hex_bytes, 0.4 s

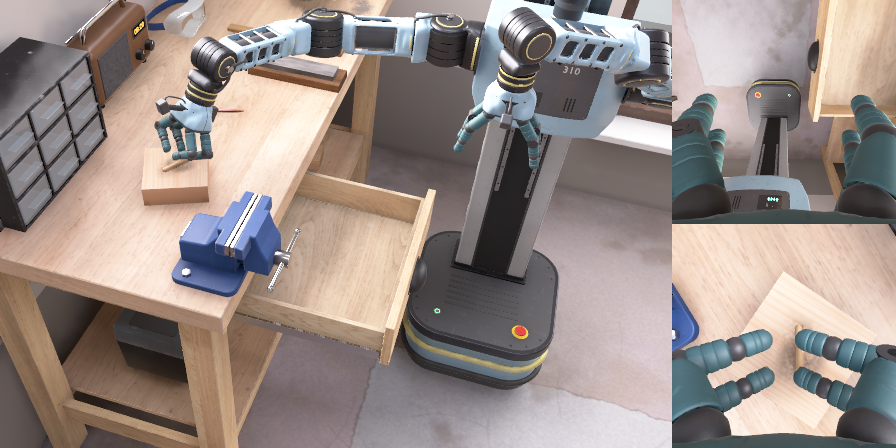R -278 952 1123, -37 87 -32, -67 -1 74, 16, tips 19 -16 109, 19 16 109, -19 16 109, -19 -16 109. L 321 786 990, 0 100 0, -96 0 29, 112, tips 19 66 131, 19 -66 131, -19 -66 131, -19 66 131. Camera 1911, 3 71 71, 100 -5 0

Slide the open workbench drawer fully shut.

53647B67B80076975CDC0800800800800800800800800800800800800800800800800800800000800800800800800800800800800800800800
